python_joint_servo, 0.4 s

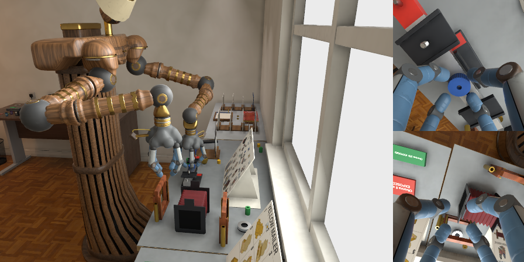R joints 99 84 -86 120 87 -96 -42, 458 -581 320, 0 0 -100, 46 89 0, 44, tips 0 -32 179, 32 0 179, 0 32 179, -32 0 179. L joints 15 74 -107 111 69 -80 -68, 472 -100 105, 0 0 -100, 98 20 0, 46, tips 0 33 179, 32 0 179, -1 -33 179, -32 0 178. Torso joints 405. Base. Camera 728 -1551 835, -14 93 -34, 99 14 -2
right.servo_j([1.721, 1.468, -1.495, 2.099, 1.513, -1.682, -0.726])
right.gripper.move(0.044)
right.move_thumb(0.000, -0.032, 0.179)
right.move_index(0.032, 0.000, 0.179)
right.move_middle(0.000, 0.032, 0.179)
right.move_ring(-0.032, 0.000, 0.179)
left.servo_j([0.254, 1.295, -1.859, 1.935, 1.204, -1.404, -1.187])
left.gripper.move(0.046)
left.move_thumb(0.000, 0.033, 0.179)
left.move_index(0.032, 0.000, 0.179)
left.move_middle(-0.001, -0.033, 0.179)
left.move_ring(-0.032, 0.000, 0.178)
torso.move(0.405)
base.move(0.000, 0.000, 0.000)

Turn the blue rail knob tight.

right.move_index(0.033, 0.000, 0.179)
right.move_ring(-0.033, 0.000, 0.179)
left.servo_j([0.280, 1.181, -1.779, 1.936, 1.124, -1.526, -0.409])
left.move_thumb(0.000, 0.032, 0.179)
